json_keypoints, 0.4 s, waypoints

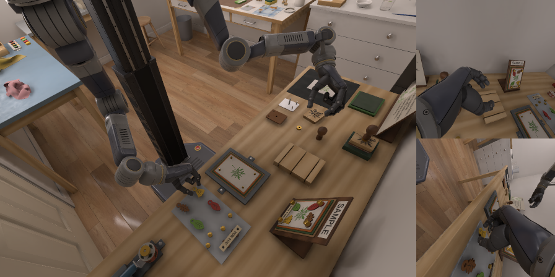R 411 -176 825, 57 8 -82, -14 99 0, 15, tips 15 26 124, 16 67 125, 6 44 74, -10 40 66, -21 39 60. L 595 241 1000, 1 -80 -60, -100 -1 0, 40, tips 15 -20 124, 24 -74 126, 7 -75 126, -10 -40 66, -22 -39 60. Base. Camera 723 -316 1484, -50 39 -77, 71 70 -11
{"right": {"points": [342.9, -185.8, 923.6, 413.5, -193.1, 825.3, 408.6, -158.8, 825.4], "thumb": [15.0, 25.7, 124.4], "index": [15.5, 67.2, 125.1], "middle": [6.4, 43.5, 74.5], "ring": [-9.7, 39.8, 66.1], "little": [-21.2, 39.1, 59.5]}, "left": {"points": [594.0, 337.3, 1072.5, 565.5, 241.1, 1000.2, 625.3, 241.9, 1000.3], "thumb": [15.0, -19.7, 124.2], "index": [23.8, -74.4, 125.6], "middle": [6.8, -74.7, 125.8], "ring": [-9.8, -40.0, 66.3], "little": [-21.5, -38.7, 59.8]}, "base": [0.0, 0.0, 0.000]}

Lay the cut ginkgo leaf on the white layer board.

{"right": {"points": [349.5, -185.0, 915.2, 420.2, -191.4, 817.1, 415.5, -158.6, 817.1], "thumb": [14.7, 28.2, 124.4], "index": [14.9, 65.9, 125.1], "middle": [6.6, 43.4, 74.7], "ring": [-9.8, 39.6, 65.7], "little": [-20.6, 38.6, 59.6]}, "left": {"points": [594.2, 337.3, 1072.5, 565.6, 241.1, 1000.2, 625.5, 241.9, 1000.3], "thumb": [15.1, -19.6, 124.2], "index": [23.7, -74.5, 125.5], "ring": [-9.9, -39.9, 66.2], "little": [-21.2, -39.2, 59.5]}}
